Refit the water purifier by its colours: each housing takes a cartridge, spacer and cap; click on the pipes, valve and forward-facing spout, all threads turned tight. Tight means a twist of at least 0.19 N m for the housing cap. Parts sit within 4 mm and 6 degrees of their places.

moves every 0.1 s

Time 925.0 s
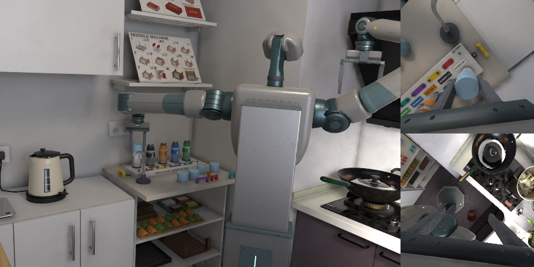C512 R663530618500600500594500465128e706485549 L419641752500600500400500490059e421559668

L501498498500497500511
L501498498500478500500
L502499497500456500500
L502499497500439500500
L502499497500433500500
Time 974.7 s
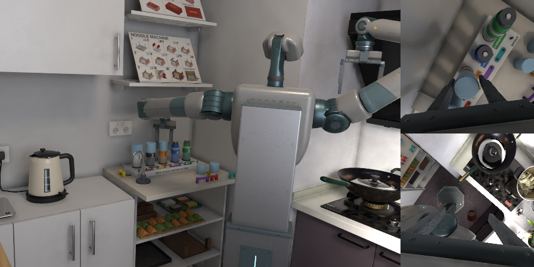C512 R663530618500600500594500465128e706485549 L454640779500600500599500487070e440568694

L500499499500430500500
L501499499500430500500
L501498499500430500500
L501499499500430500500
L500499499500430500500
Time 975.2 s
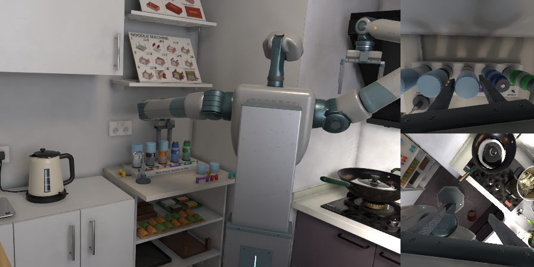C512 R663530618500600500594500465128e706485549 L454640779500600500559500581070e440570695

L501499499500431500500
L501499499500431500500
L501498499500430500500
L501498498500430500500
L500498499500430500500
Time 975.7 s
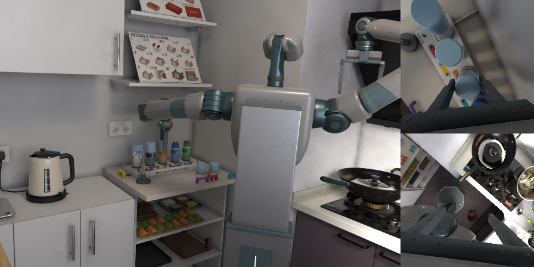C512 R663530618500600500594500465128e706485549 L454640779500600500457500591070e440571694

L500499499500430500500e501500501
L500499499500437500500
L501498499500459500500
L501499499500481500500
hold
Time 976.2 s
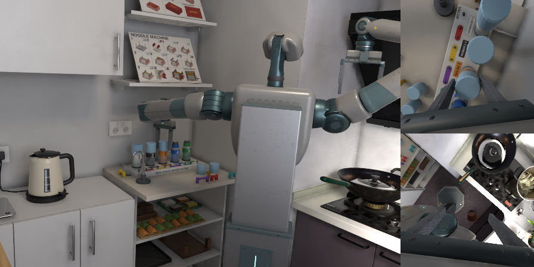C512 R663530618500600500594500465128e706486549 L454640779500600500410500544070e441571695

hold
hold
L500498498500524500485
L500498498500547500500
L500498499501565500500
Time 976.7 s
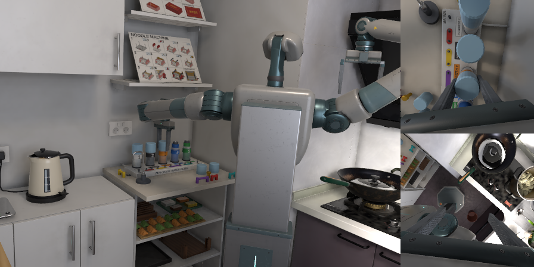C512 R663530618500600500594500465128e706486549 L453640779500600500429500570059e440571695

L502499498500569500500
L502499498500570500500
L502499498500570500500
L502499498500570500500
L502499498500570500500
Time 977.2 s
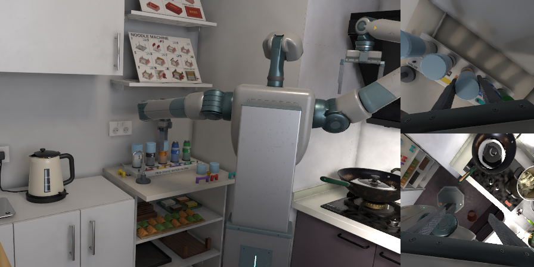C512 R663530618500600500594500465128e706486548 L453640779500600500527500596059e440570695

L502499498500570500500
L502499498500571500500
L502499497500571500500
L502499497500570500500
L502499497500570500500
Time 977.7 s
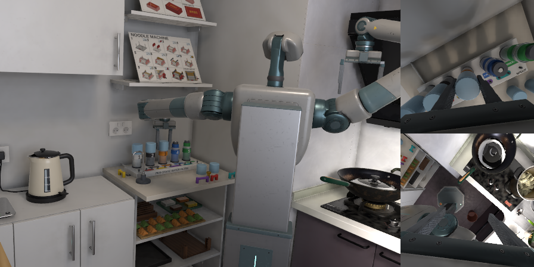C512 R663530618500600500594500465128e706486548 L453640779500600500595500533059e440569695

L502499497500570500500
L502499497500570500500
L502499497500570500500
L502499497500570500500
L502499497500570500500
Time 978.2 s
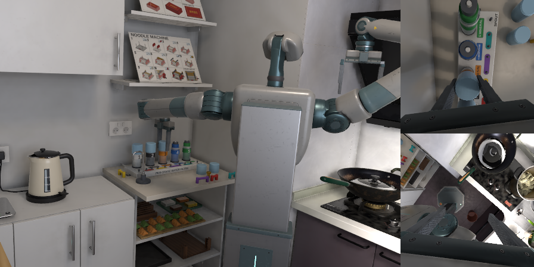C512 R663530618500600500594500465128e706486548 L453640779500600500567500426059e440568695

L501499497500570500500
L501499497500571500500
L501499497500571500500
L501499498500570500500
L501499498500570500500e500495500
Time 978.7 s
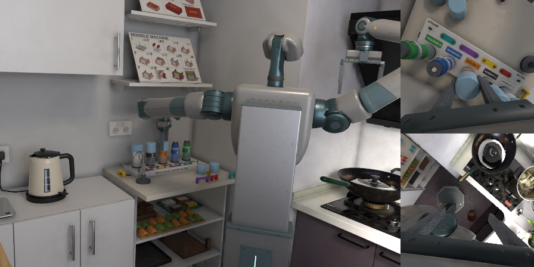C512 R663530618500600500594500465128e706486548 L454640779500600500467500406059e440568695

L501499498500570500500
L501499498500570500500
L501499498500570500500
L501499498500569500500
L501499498500553500500
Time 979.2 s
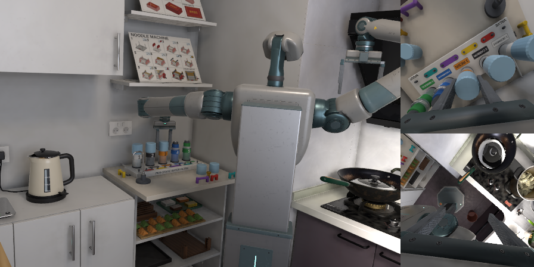C512 R663530618500600500594500465128e706485549 L453640779500600500401500483059e440566695

L501498498500529500511
L502498498500495500500
L501498499500464500500
L501499499500444500500
L500499499500435500500
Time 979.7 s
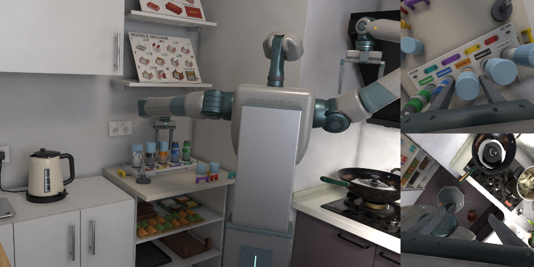C512 R663530618500600500594500465128e706485549 L454640779500600500411500455070e440567695

L500499499500434500500
L500499499500433500500
L501498499500434500500
L501498499501433500500
L501498499501434500500
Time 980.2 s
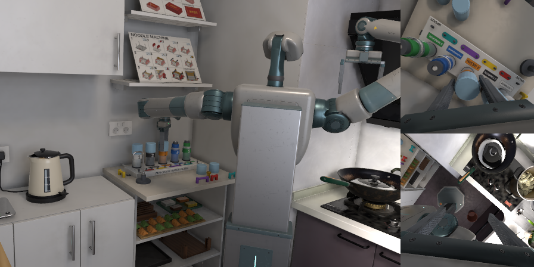C512 R663530618500600500594500465128e706485549 L454640779500600500492500400070e440568695

L500499498500433500500
L500499498500433500500
L500499499500433500500e501499501
L501499499500434500500
L501498499500435500500
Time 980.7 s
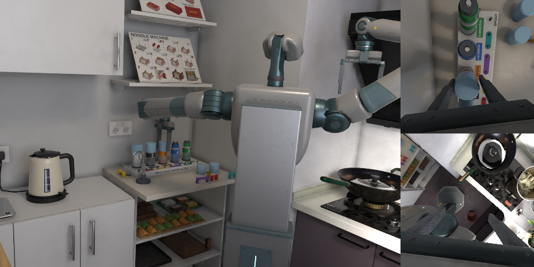C512 R663530618500600500594500465128e706485549 L454640779500600500581500441070e440568695

L501498499500450500500
L501499499500472500485
L500499499500506500500
L500499498500537500500
L502499498500559500500
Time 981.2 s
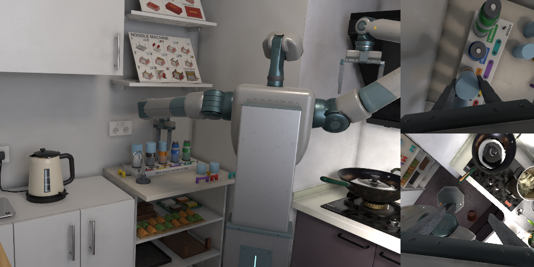C512 R663530618500600500594500465128e706485549 L453640779500600500585500448059e440568695

L502499498500567500500
L502499498500569500500
L502499498500569500500
L502499498500570500500
L502499498500570500500
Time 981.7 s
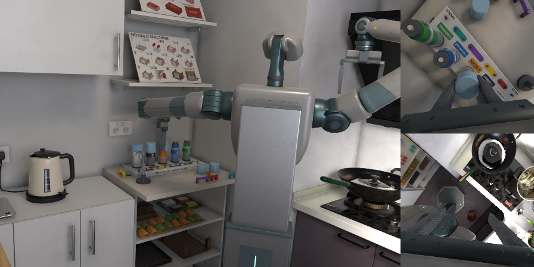C512 R663530618500600500594500465128e706485548 L453640779500600500498500400059e440567695

L502499498500570500500
L502499498500569500500
L502499498500569500500
L502499498500569500500
L502499497500554500500
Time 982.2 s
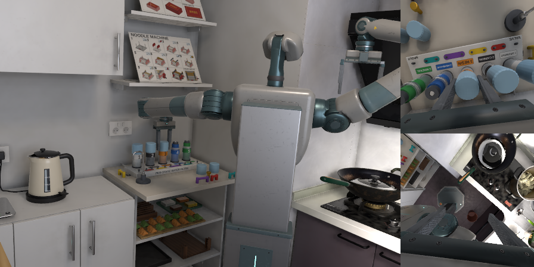C512 R663530618500600500594500465128e706485548 L453641779500600500414500449060e440567695

L502499498500533500500
hold
hold
hold
L501498499500501500512
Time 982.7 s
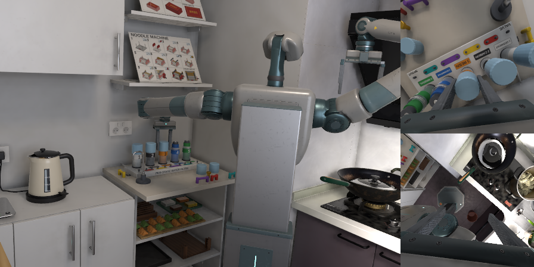C512 R663530618500600500594500465128e706485549 L454641779500600500406500465062e440567695

L501495498500500500500
L500483498
L501469497500498500500
L505460494500492500500
L511459488500483500500
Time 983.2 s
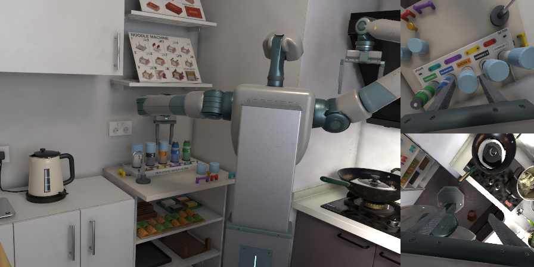C512 R663530618500600500594500465128e706485548 L455631778500600500409500459071e439564694

L521471481500470500500
L529485475500458500506
L536501472500451500500e491499489
L540509472500448499500
L543516476500448499500
